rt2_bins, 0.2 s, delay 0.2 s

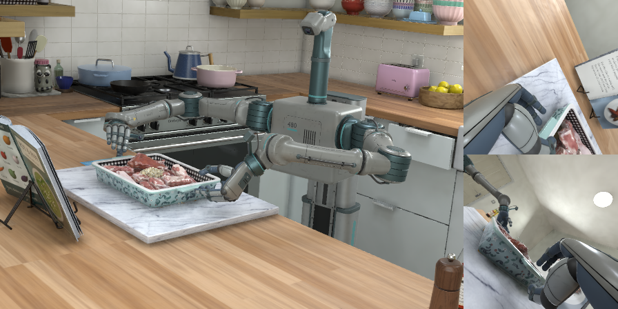R 588 -359 80, 58 52 -63, 31 57 76, 36, tips 15 22 122, 21 73 123, 4 73 123, -12 74 120, -28 76 108. L 684 51 92, 26 -94 -21, -60 -33 73, 33, tips 15 -11 122, 21 -67 123, 5 -52 121, -11 -43 111, -16 -28 69. Camera 2005 1164 627, -77 -59 -25, -62 78 6

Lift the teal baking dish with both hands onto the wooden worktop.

0 132 133 128 128 128 121 156 128 128 128 128 128 128 128 128 128 128 128 128 128 128 128 129 124 120 128 128 128 163 128 128 128 128 128 128 128 128 128 128 128 128 128 128 128
